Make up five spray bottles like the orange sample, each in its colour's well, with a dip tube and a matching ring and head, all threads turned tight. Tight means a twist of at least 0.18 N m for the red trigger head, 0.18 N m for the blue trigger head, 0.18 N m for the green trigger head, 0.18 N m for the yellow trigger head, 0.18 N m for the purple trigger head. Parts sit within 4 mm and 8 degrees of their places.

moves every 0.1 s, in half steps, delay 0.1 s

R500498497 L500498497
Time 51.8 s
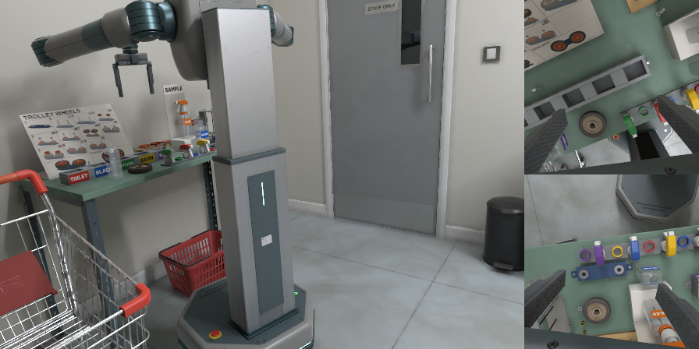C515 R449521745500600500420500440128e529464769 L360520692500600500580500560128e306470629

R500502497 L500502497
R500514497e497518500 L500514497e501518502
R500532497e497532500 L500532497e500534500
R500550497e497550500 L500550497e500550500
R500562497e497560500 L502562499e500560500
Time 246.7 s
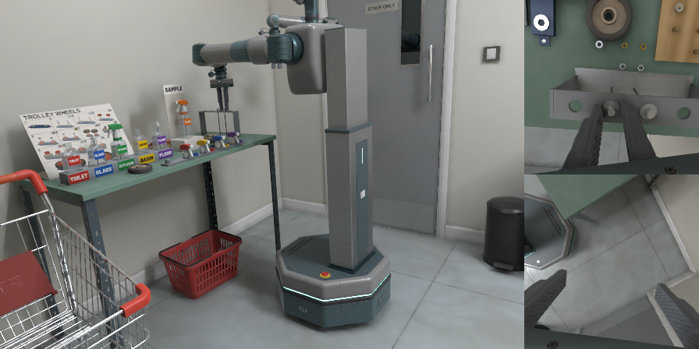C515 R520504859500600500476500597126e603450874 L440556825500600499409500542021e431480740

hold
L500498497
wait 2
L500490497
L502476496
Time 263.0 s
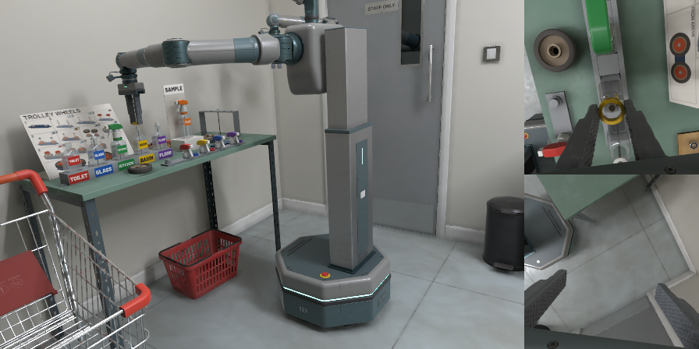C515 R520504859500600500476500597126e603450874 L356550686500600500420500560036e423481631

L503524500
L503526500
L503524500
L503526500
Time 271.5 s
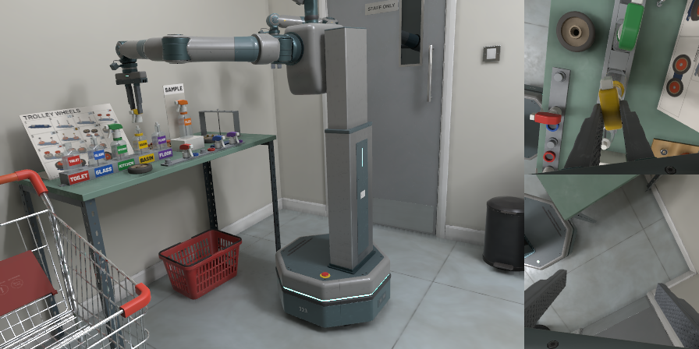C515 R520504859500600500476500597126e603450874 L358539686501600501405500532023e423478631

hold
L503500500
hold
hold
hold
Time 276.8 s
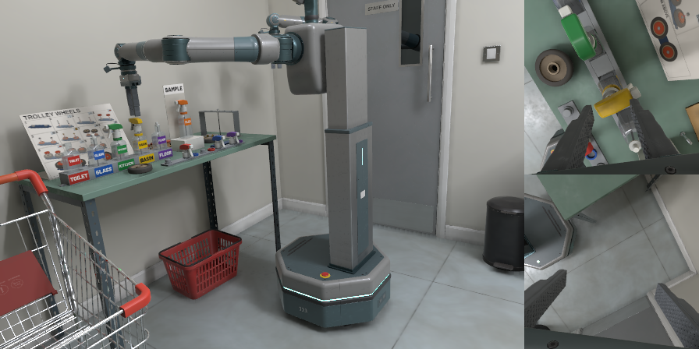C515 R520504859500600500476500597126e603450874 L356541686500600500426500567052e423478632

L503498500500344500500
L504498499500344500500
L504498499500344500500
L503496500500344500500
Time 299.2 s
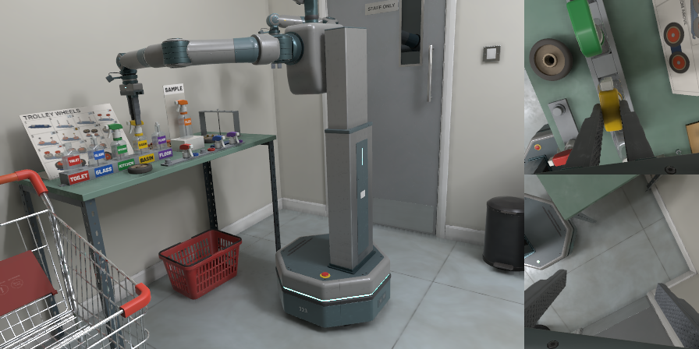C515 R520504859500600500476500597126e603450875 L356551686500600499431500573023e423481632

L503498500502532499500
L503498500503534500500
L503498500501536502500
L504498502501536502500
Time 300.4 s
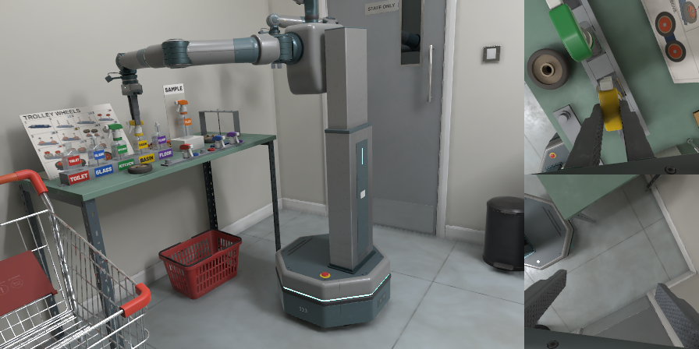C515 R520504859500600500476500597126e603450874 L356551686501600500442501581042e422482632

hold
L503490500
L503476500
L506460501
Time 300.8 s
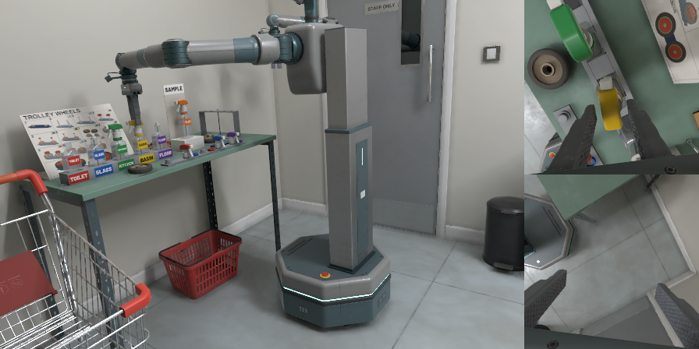C515 R520504859500600500476500597126e603450875 L356550686501600500442501581044e422481632

L509446505
L527444517
L555454538498496501500
L585474562498494501500
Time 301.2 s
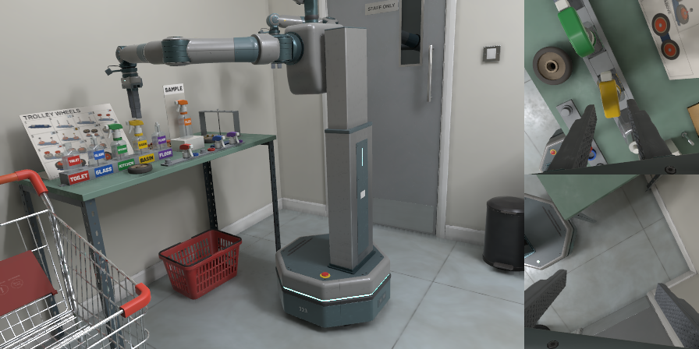C515 R520504859500600500476500597126e603450875 L359542688500600500441500581044e423479631

L610490580500490500500
L624504590500490500500e502496499
L632516593502488499500
L634522596502488499500
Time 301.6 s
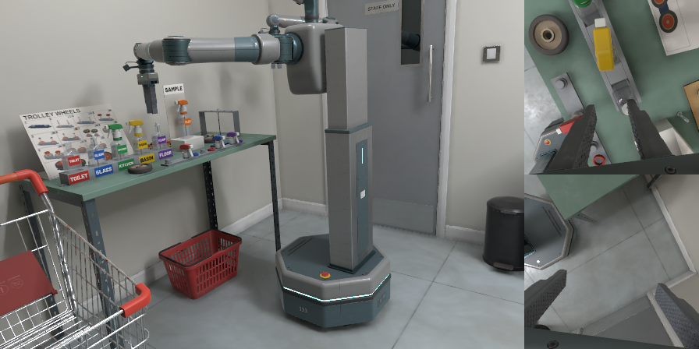C515 R520504859500600500476500597126e603450874 L377542702499600499437500578044e423479630

L636528595502488499500
L636530595502488499500
L636532595502488499500
L634532596500488497500e471506568
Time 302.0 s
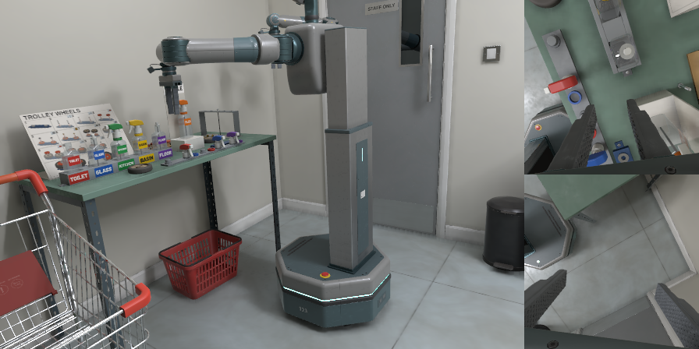C515 R520504859500600500476500597126e603450874 L398546717499600499432500573044e421480635

L634536596500490497500e469508578
L634536596500490497500e468510589
L636538595502490499500e470510598
L633536595502488499500
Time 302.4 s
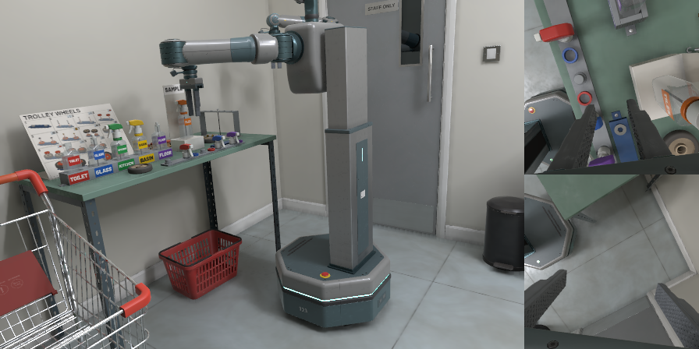C515 R520504859500600500476500597126e603449875 L419552732499600499428500569044e416481648

L632536593502488499500
L632538593502488499500
L632542593502490499500
L628552591502490499500e491534645
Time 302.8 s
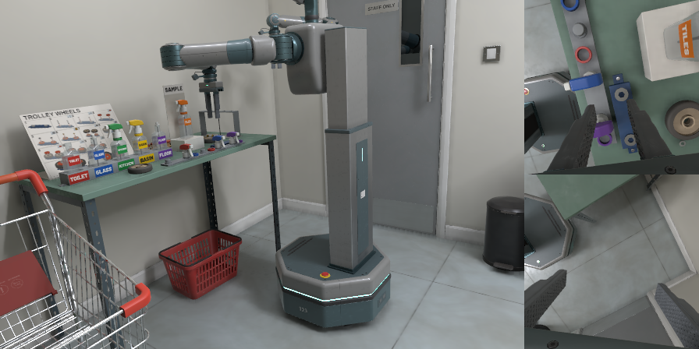C515 R520504859500600500476500597126e603450874 L440559748499600499423500564044e412485668

L621564587502490499500
L605582574502490499497
L583598556502492499497
L558596538
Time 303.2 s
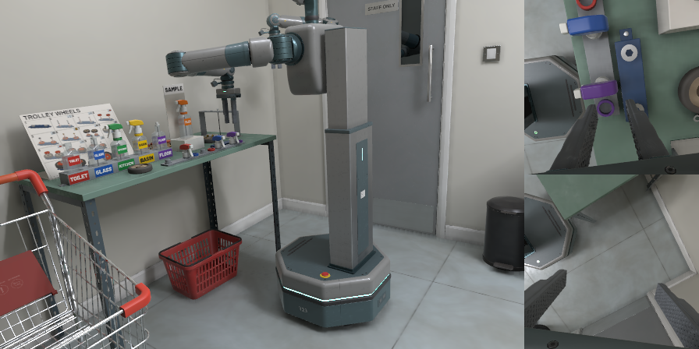C515 R521504859500600500476500597126e603450874 L457571761499600499420500560041e413493690

L531580519
L515552508
L506528501
hold
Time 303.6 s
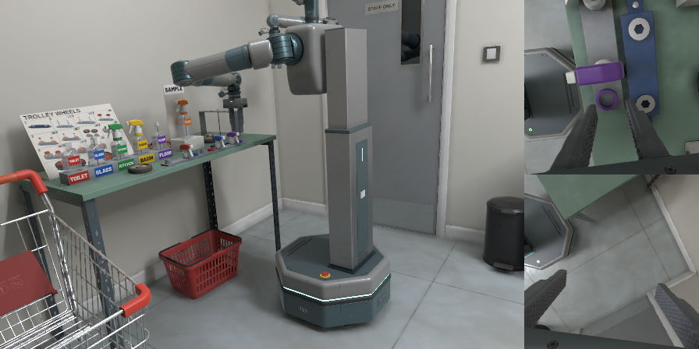C515 R520504859500600500476500597126e603450874 L461582764500600499419500559041e414501695

hold
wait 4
L499498496
hold
hold
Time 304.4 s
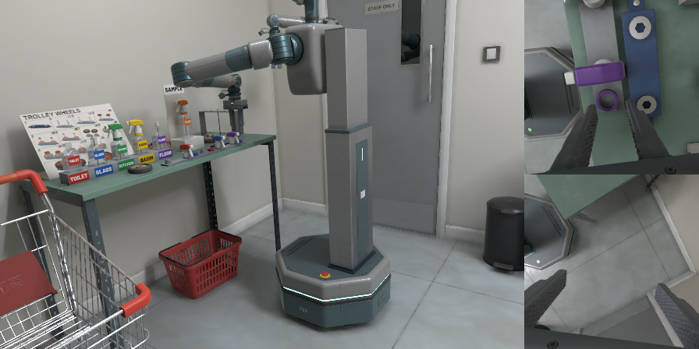C515 R520504859500600500476500597126e603450874 L461582763500600500419500559041e414501694

hold
hold
L504504492
L507508486
L507514486
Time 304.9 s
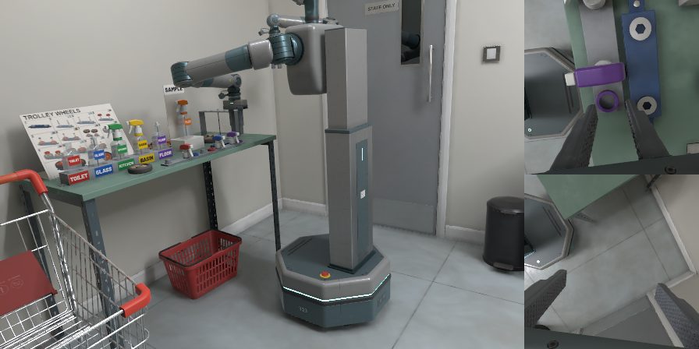C515 R520504859500600500476500597126e603450874 L461583763500600500419500559041e414501694

L505518491
L503524495
L503530497
L502534499
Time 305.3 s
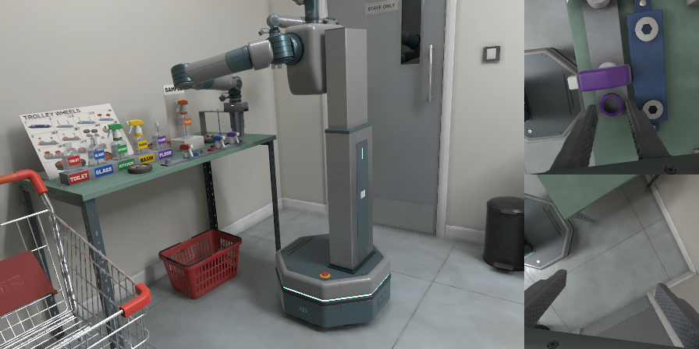C515 R520504859500600500476500597126e603450874 L462586762500600500419500559041e414503693

L502536499
L500532497
L500524497
L500514497
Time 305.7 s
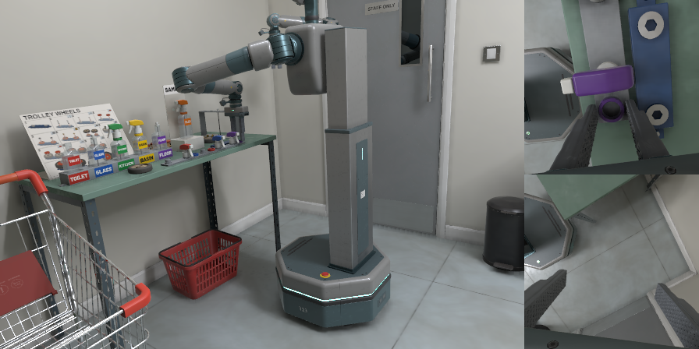C515 R520504859500600500476500597126e603450874 L462592762500600500419500559041e415507693

L502506499501500502497
hold
L502500499500500500491
hold
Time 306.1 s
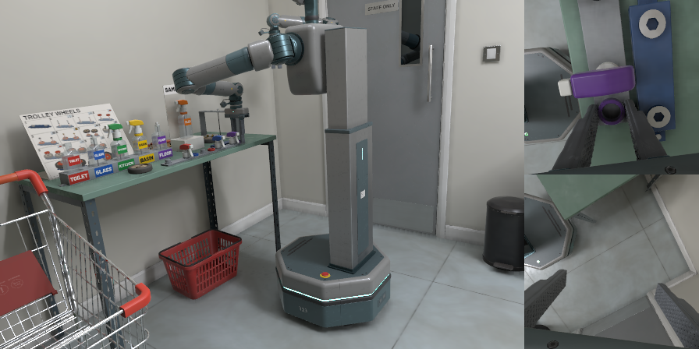C515 R520504859500600500476500597126e603450874 L462593762499600500419500559036e415508693

hold
hold
L500496497
L500486497
L500466497e494474499
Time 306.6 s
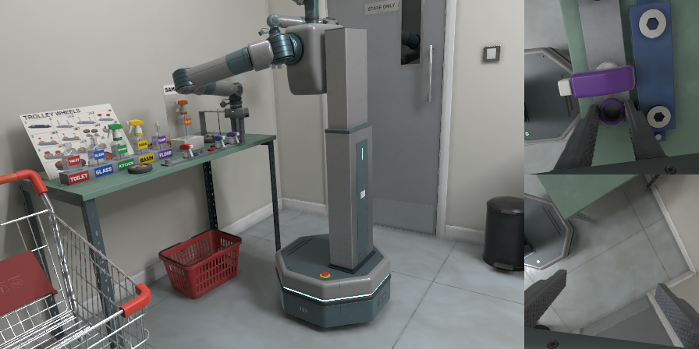C515 R520504859500600500476500597126e603450874 L462592762500600500419500559036e415508693

L496434495e491456495
L491402492e487434490
L475376482e483416470
L457364470
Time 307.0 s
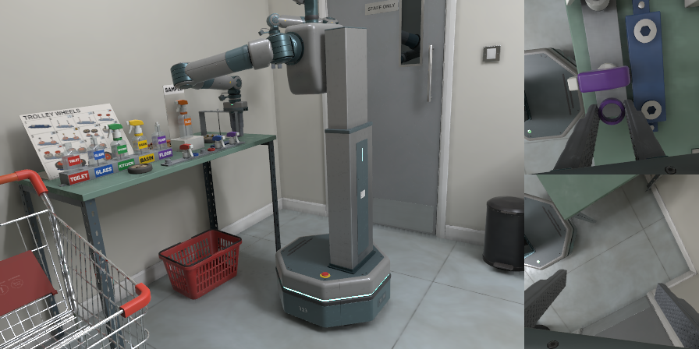C515 R520504859500600500476500597126e603450874 L460579761500600500419500559036e414499691

L433368454
L416380442
L397398432
L386412425
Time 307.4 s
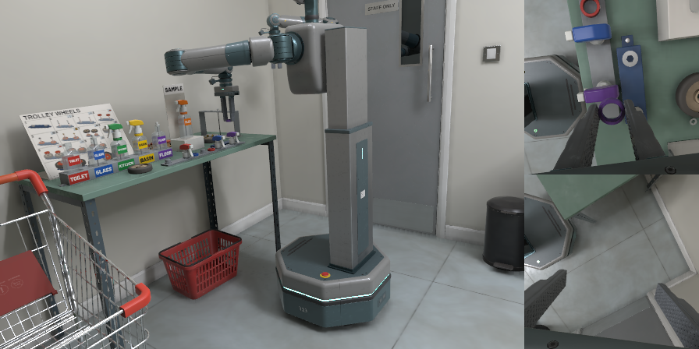C515 R520504859500600500476500597126e603450875 L448560753500600500419500559036e412486677

L377428420
L371440417e517468382
L367450415e520476387
L366458414e524478400
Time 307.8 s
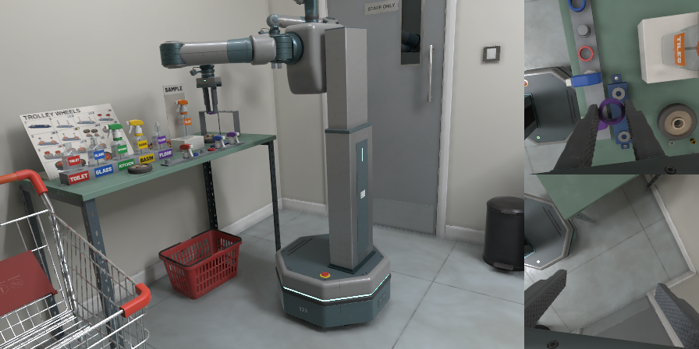C515 R520504859500600500476500597126e603449875 L428549741500600500419500559036e414480657

L363468413
L363474413
L362478412
L362482412
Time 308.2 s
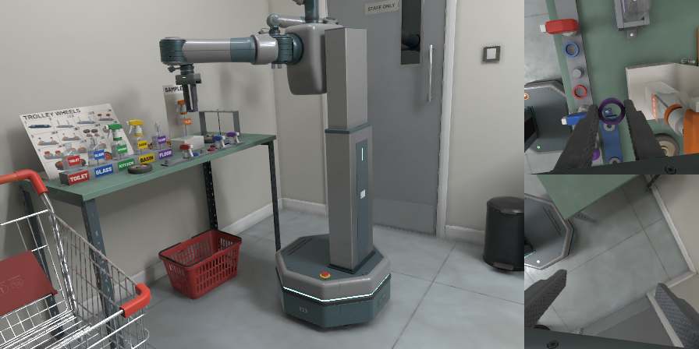C515 R520504859500600500476500597126e603450874 L405545727501600500419501559036e418479643

L362488412
L365496412e513498469
L373510419
L386524428500500503500
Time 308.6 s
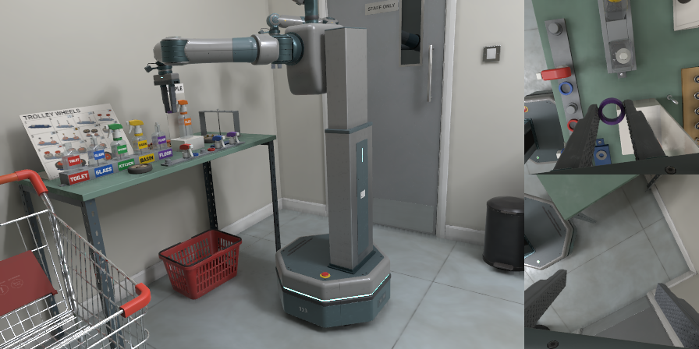C515 R520504859500600500476500597126e603450874 L386544715501600500419501559036e420479637

L418534448
L449536467
L477526485
hold
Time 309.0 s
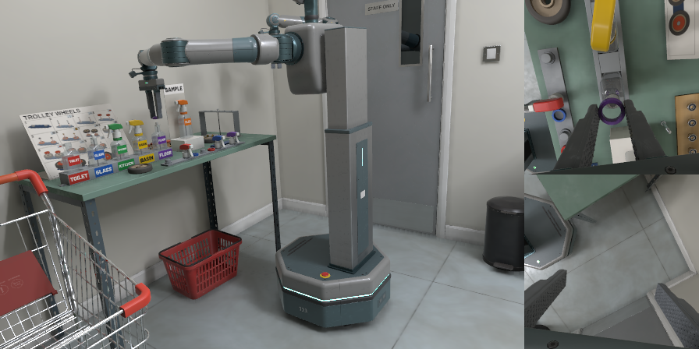C515 R520504859500600500476500597126e603450874 L373549707501600500419500559036e421480636

hold
L503500500
hold
hold
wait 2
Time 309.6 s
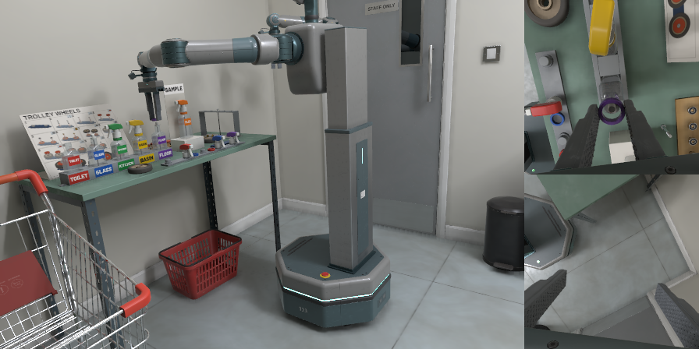C515 R520504859500600500476500597126e603450874 L372550706500600500419500559036e421481636

L504498502
hold
L504496502
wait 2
L503508500
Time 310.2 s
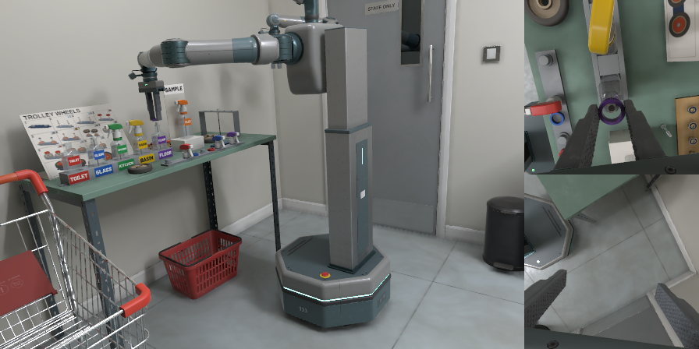C515 R520504859500600500476500597126e603450874 L373550707500600500419500559036e421481636

L504518499
L504526499
L502526499
L502526499
